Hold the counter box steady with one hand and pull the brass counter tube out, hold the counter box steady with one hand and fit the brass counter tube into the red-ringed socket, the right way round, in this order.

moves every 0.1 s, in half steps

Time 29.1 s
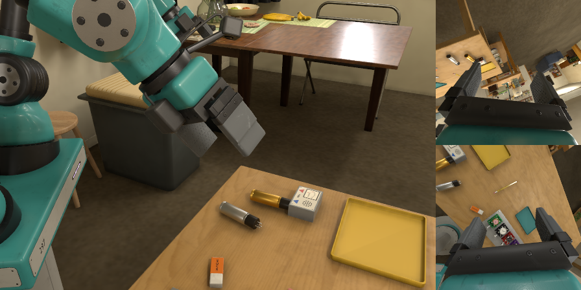C528 R509557354562578498553456427094 L494567493564577495559455567094

hold
R505506511504502502500 L503502494502504498500
R515518526507504507500 L509506487504512496500
R530530543513508513500 L516512480507520493500
R538538556516512516500 L521516474507524491500
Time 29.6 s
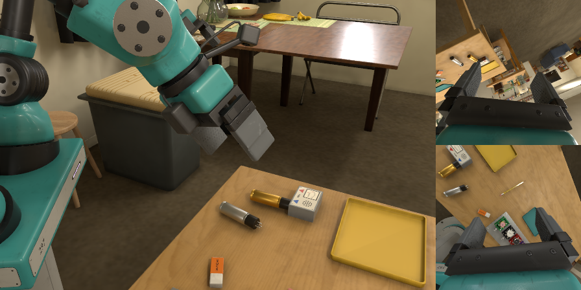C528 R513562361556583501552466422094 L496569490566575491564450558094

R543544565518516518500 L526518467509528489500
R547550571518518520500 L528520463509532487500
R549552574518520522500 L531522459509536489500
R548554576516524522500 L530522459509536489500
R547554571514526522500 L531522459507534487500
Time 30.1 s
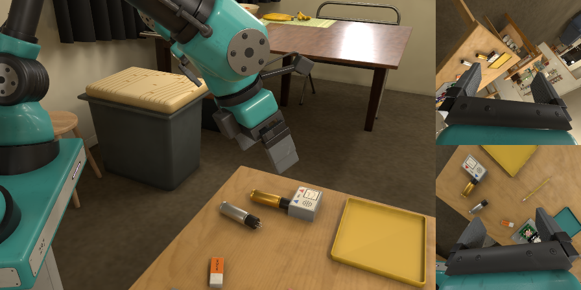C528 R526576380540591506540488409094 L504574479569569476572439532094

R547552569512526521500 L531522459507534487500
R545552567510528519500 L529524459508534485500
R543552565508530519500 L526522461506534485460
R542552563508530517500 L526522463506534485460
R542552561506530517500 L526522461505534487462
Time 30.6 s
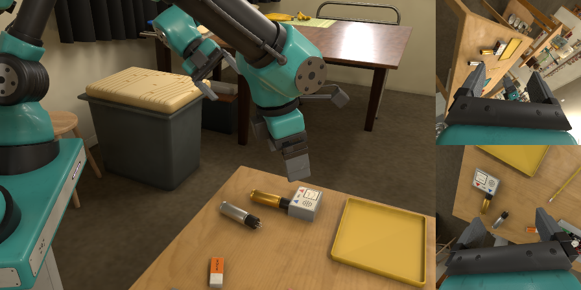C528 R538590398525597506514502401094 L512580468567561458569428504075

R540552557504532517500 L524522460503536486500
R536552554504532515500 L524522460503536486500
R533552550502532514500 L522524462503536486500
R531552546501532514500 L522524462503536488500
R530554543501534512500 L522522464503536488500
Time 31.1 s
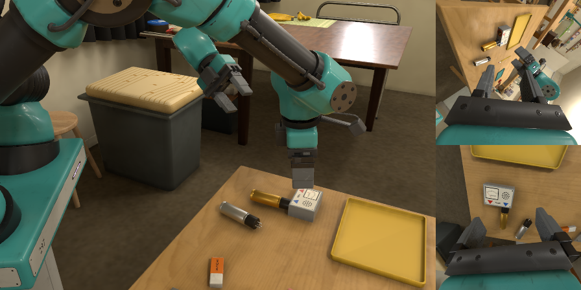C528 R548604412512599503483505402094 L519587458556556439557420480050

R526552539501534512500 L520522464503534488500
R521552530499530512500 L520524466503536488500
R514546522499526512500 L520524466503536490500
R507538513499522510500 L518524466505536490500
R503528506499516508500 L516524465505536490500
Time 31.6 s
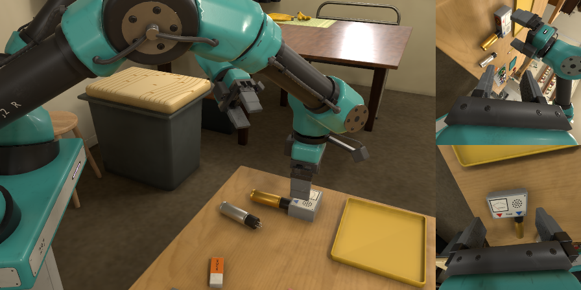C528 R552616418501600500458501409094 L524593448538553424538416460050

R502516502500510504500 L513520475503526492500
hold
R500500500 L502500498500502500500
L500500500
hold
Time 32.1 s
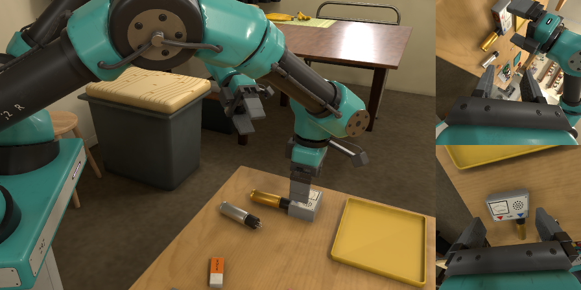C528 R552618418500600500456500410094 L525595446533553422533416457050

R504504496 L505508492502510496500
R513510491500502500500 L514518477505524494500
R517522490 L520528466507534493500
R515532494 L522530466509536491500
R508540497 L521532468509536493500
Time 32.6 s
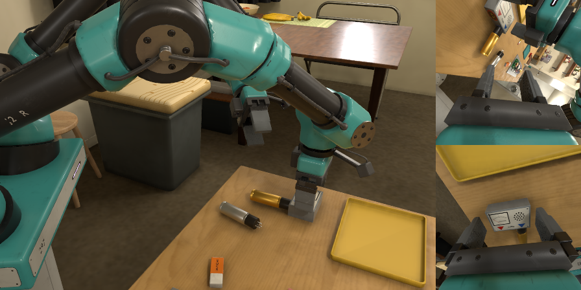C528 R555623417500600500455500411094 L529601439515556419515417446050

R504540496 L517530470509536493500
R502536498 L515532471511536493500
R500528500500500500474 L515532471511536493500
R500516500 L513534473511536495500
L512534477513536495500
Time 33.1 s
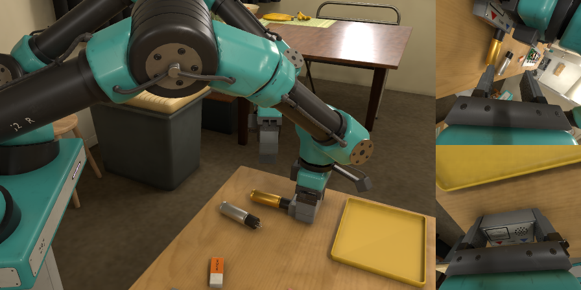C528 R556631416500600500455500411080 L533610432491564423490423437050

L508532479513532495500
L502528484512528497500
L499524490510524499500
L497518494508518499500
R500498500502500502500 L498512498506510499500
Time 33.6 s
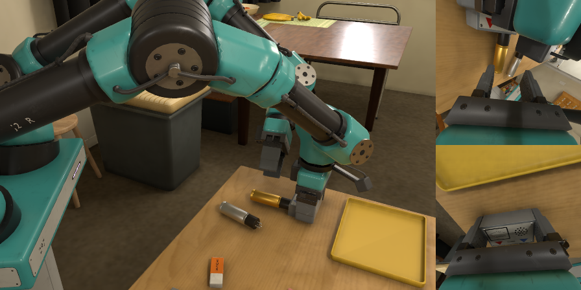C528 R556631416500600500455500411080 L533616428476571434474429434050

R500494500503500506500
R500490500505500511500 L500500500
R500490502505500511500
R500492500503500508500
hold
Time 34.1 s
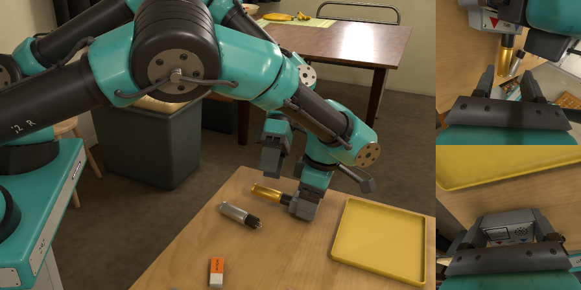C528 R556629416492600504455500411080 L534617428475571434473430434050

hold
R500498500 L500502500500500500488
L498510498
L497520494500498500500
L495526489
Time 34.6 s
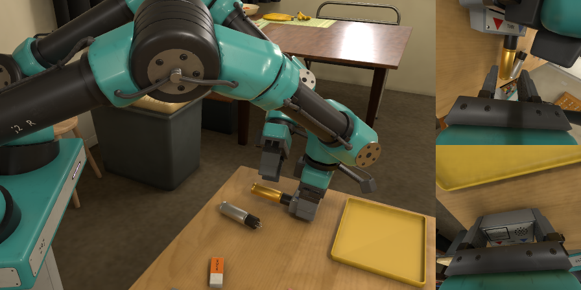C528 R556629416492600504455500411080 L533619427476571434474430434038

L496528485498498502500
L494526481
L494524481500498500500
L494520483
L495514487
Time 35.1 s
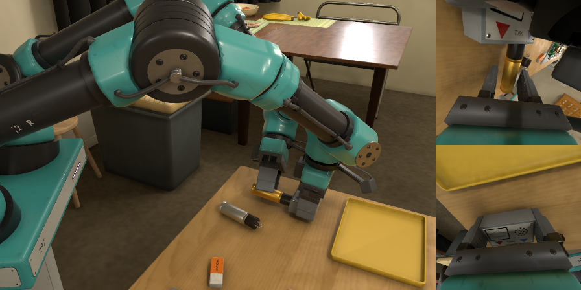C528 R556629416492600504455500411080 L531626423476571433475429434038

L497506492
hold
hold
L502500500500500500476
hold
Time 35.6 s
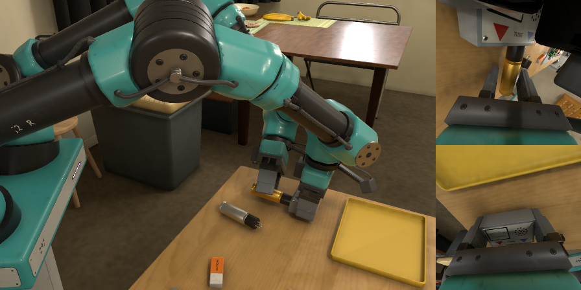C528 R556629416492600504455500411080 L531626422476571433475429434032

L500500500
hold
hold
R500498500
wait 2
R502498498 L496500504
L493498505
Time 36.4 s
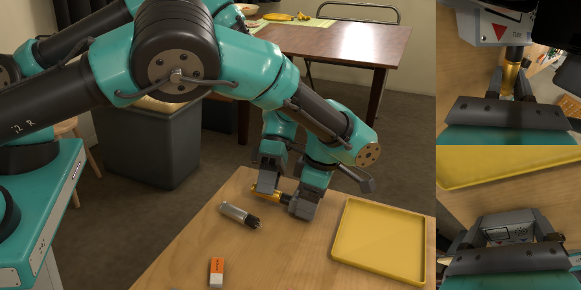C528 R556629416492600504455500411080 L531626422477571433475429434025

L487498507
L481498508
R504500496 L475498511
R502500498 L474498513
L485500508
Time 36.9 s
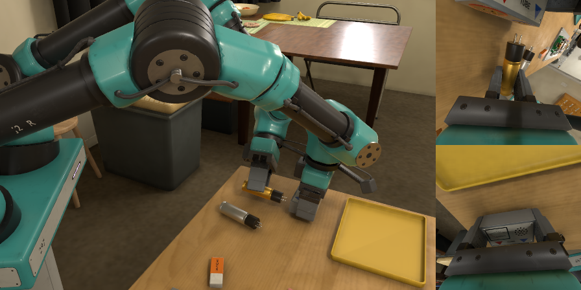C528 R556629416492600504455500411080 L526626425476571433475429434025

hold
hold
L500498500
hold
hold
L500500502511500495500
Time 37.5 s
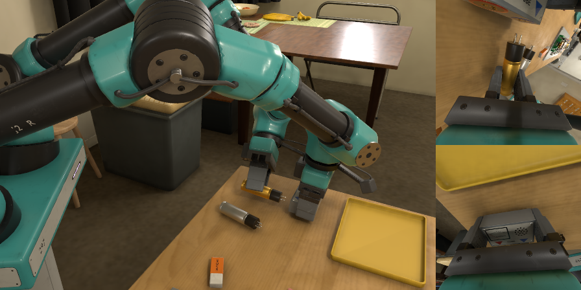C528 R556629416492600504455500411080 L526626425477571434475430433025

L500500502521502492500
L500498502527504489500
R500498500 L499500506532504485500
L499500508534502483500
L501502510534502483500
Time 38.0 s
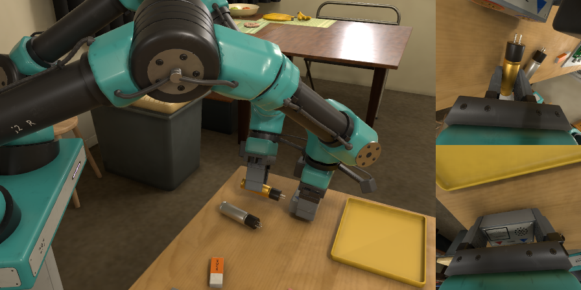C528 R556629416492600504455500411080 L526626426485589456466454418025

L503502510534502482500
L505500513534504480500
L506500515534504482500
L508500517536504486500
L508498517535504490500
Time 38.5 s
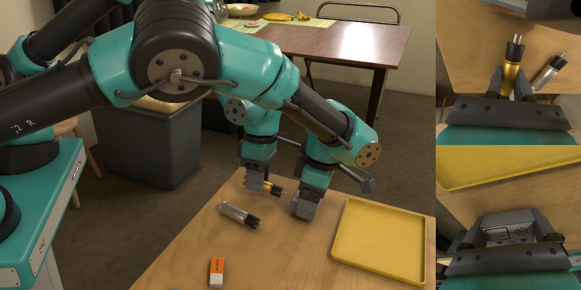C528 R556629416492600504455500411080 L528626430498599487458487410025

L508496515537504490500
L509496513537504490500
L509496511535504490500
L507498511535502488500
L507498511536502486500
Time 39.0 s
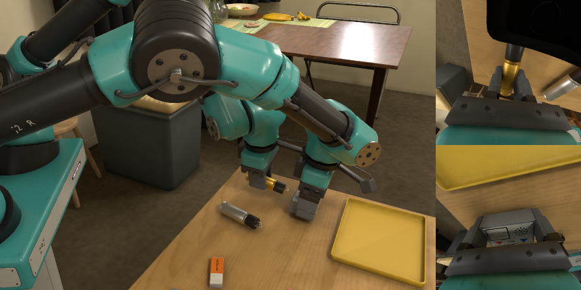C528 R556629416492600504455500411080 L530625434508598521456522413025

L509500507534502485500
L508502505534502483500
L508502505532504481500
L508500505530506481500
L508504505530506479500
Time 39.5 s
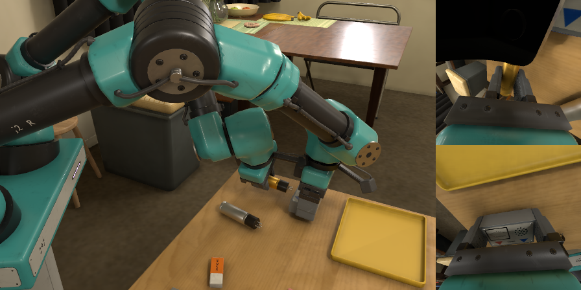C528 R556629416492600504455500411080 L532625435524584548459554426025

L508504505528506479500
L508504503524508480500
L506504503518508484500
L502502502509504491500
hold
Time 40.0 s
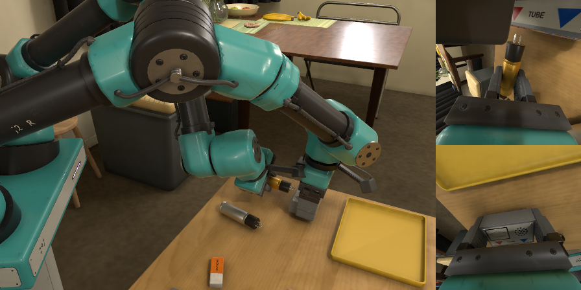C528 R556629416492600504455500411080 L533626436538571559465570438025

L500500500
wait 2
L504500496502500502500
L507498495
L507498495
L509500495500502500500
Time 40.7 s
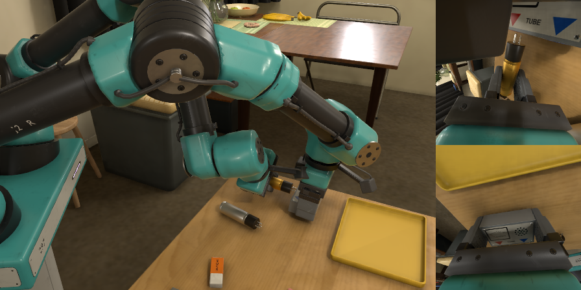C528 R556629416492600504455500411080 L534626435537571560464570439025

R498500502 L511502495
R496500502502498500500 L513500495
R496498504 L513500493
R494498503502498502500 L515500494
R489498505502496504500 L515502494498502498500
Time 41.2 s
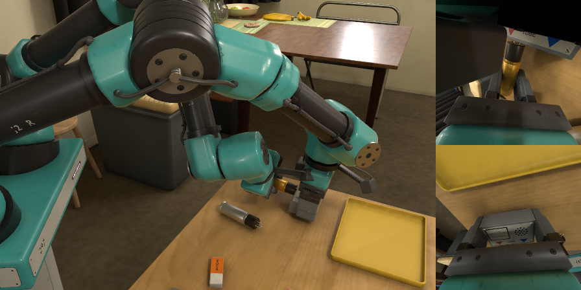C528 R556629416493600504455501411080 L537626434537571560463570439025

R487498507501494506500 L517502492498504498500
R489498505502494504500
hold
R491500505500498502500 L506500497500502500500
R496500504500500500500 L502500500500500500500
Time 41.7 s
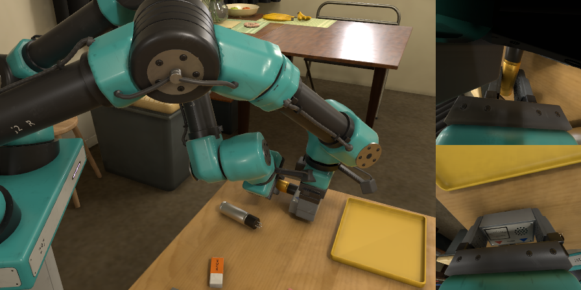C528 R556629416491600504455500411080 L537626434537571559463570439025

R500500502500502498500 L500498500
R502500500498502498500 L498498500500498502500
hold
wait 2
R500500500
R500500500500500500500 L500500500500500500513
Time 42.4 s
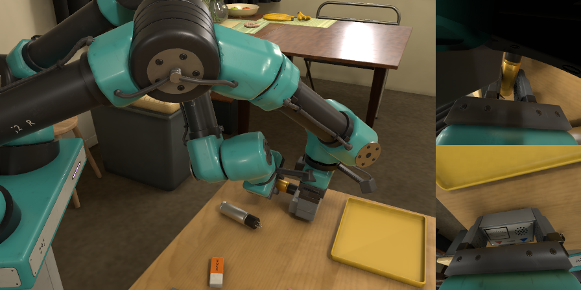C528 R556629416492600504455500411080 L537626434536572560463570439025

hold
hold
R498498502
L498500500
R500498500 L494492495
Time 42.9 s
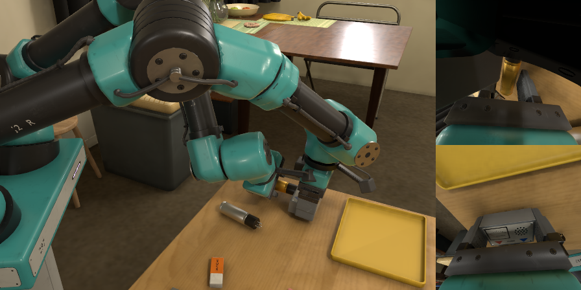C528 R555629416492600504455500411080 L537626434536572560463570439038

L491484493
R500502500498500496500 L487476495
R500506500497500494500 L482474498500500500522
R498506500497500494500 L480474502
R500508500497500494514 L481478506
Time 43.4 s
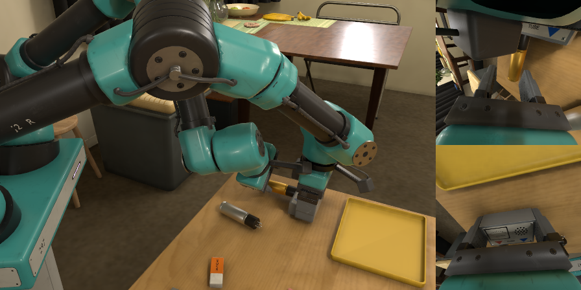C528 R556630416496600502455500411080 L533621433537572560463570439051

R500506502496500496500 L487484505
L496496502
hold
R500496498 L500500502500500500534
R500484498 L493492505
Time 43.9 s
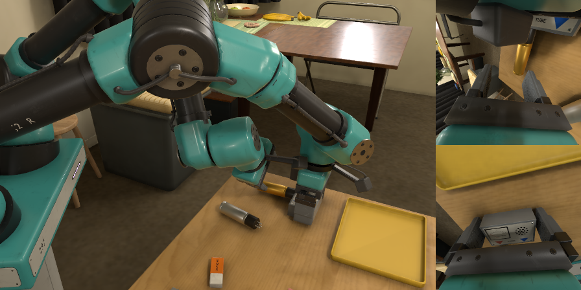C528 R556630416498600500455499411094 L532619433536572560463570439060

R500468500 L485482510
R498450498 L480476516
R497434494 L478476520
R493428487 L478476522
R492432481 L480480522
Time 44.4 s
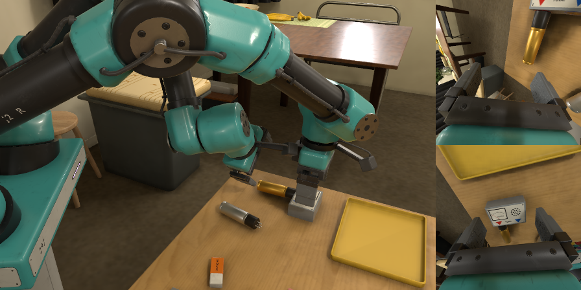C528 R555616415498600500455499411094 L526613438537572559463570439094

R492450481 L484484516
R493468487 L489490511
R497484494 L495494506
hold
R500500500
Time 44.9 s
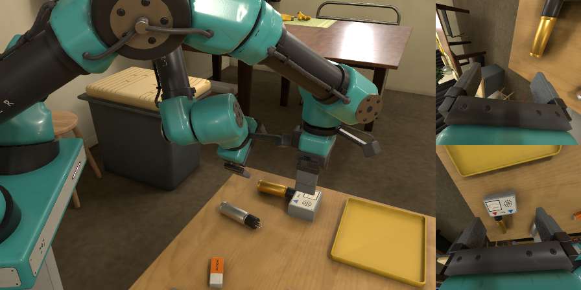C528 R553608412498600500455499411094 L524610440537572559463570439094

hold
hold
hold
hold
hold
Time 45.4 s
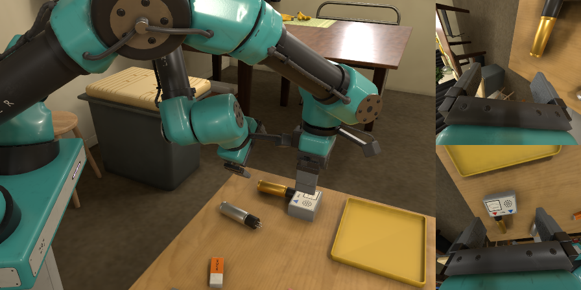C528 R553608412498600500455499411094 L524610440536572560463570439094

hold
hold
hold
hold
hold
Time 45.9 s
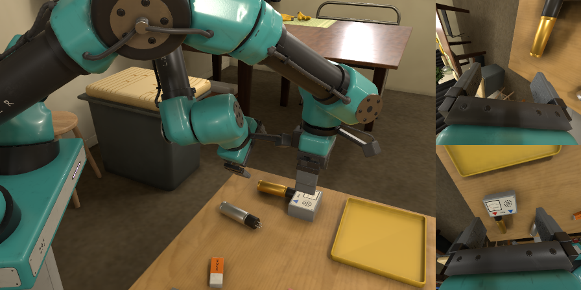C528 R553608412498600500455499411094 L524610440536572560463570439094

done
